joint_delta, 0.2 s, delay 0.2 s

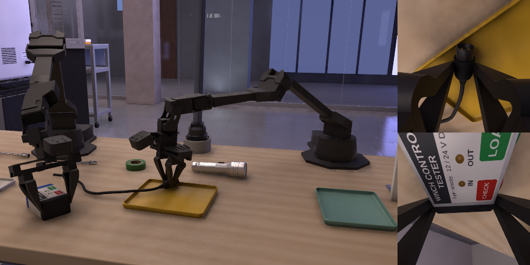R joints 18 28 89 14 46 -39, 545 -273 35, 23 26 -94, -75 66 0, 65. L joints 60 57 37 -1 82 12, 369 -46 22, 7 -7 -100, 74 67 0, 23. Camera 1285 108 395, -97 -8 -25, -8 100 1

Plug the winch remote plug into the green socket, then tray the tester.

R497500495511521501494 L498488515508496495490
